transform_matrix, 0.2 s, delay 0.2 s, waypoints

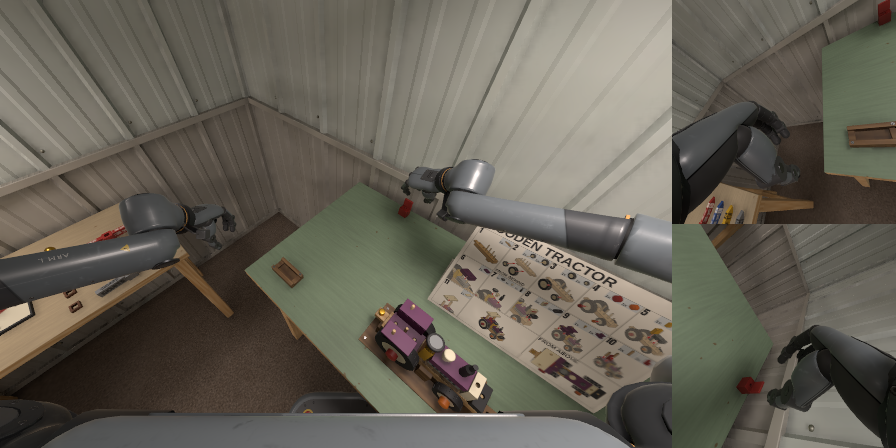R 664 -250 1031, 40 -24 -89, 65 76 9, 27, tips 17 16 124, 26 74 125, 6 44 74, -13 40 66. L 517 309 1012, 0 -1 -100, -98 17 0, 45, tips 17 -17 123, 26 -78 125, 6 -78 125, -13 -40 67. Base. Head 0 50. Camera 127 1 1528, 64 0 -77, 0 -100 0
right matrix: -0.649 0.647 0.399 0.664 0.608 0.757 -0.239 -0.250 -0.457 0.088 -0.885 1.031; gripper: 0.027; thumb: 0.017 0.016 0.124; index: 0.026 0.074 0.125; middle: 0.006 0.044 0.074; ring: -0.013 0.040 0.066
left matrix: -0.175 -0.985 0.002 0.517 -0.985 0.175 -0.007 0.309 0.007 -0.003 -1.000 1.012; gripper: 0.045; thumb: 0.017 -0.017 0.123; index: 0.026 -0.078 0.125; middle: 0.006 -0.078 0.125; ring: -0.013 -0.040 0.067
base: 0.000 0.000 0.000
head: 0.002 0.873

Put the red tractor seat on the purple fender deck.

right matrix: -0.471 0.736 0.486 0.744 0.633 0.666 -0.395 -0.270 -0.615 0.122 -0.779 0.991; gripper: 0.031; thumb: 0.017 0.014 0.124; index: 0.026 0.079 0.125; middle: 0.006 0.044 0.075; ring: -0.013 0.040 0.067
left matrix: -0.173 -0.985 0.002 0.521 -0.985 0.173 -0.005 0.316 0.004 -0.003 -1.000 1.012; gripper: 0.044; thumb: 0.017 -0.016 0.123; ring: -0.013 -0.041 0.065
head: 0.002 0.886
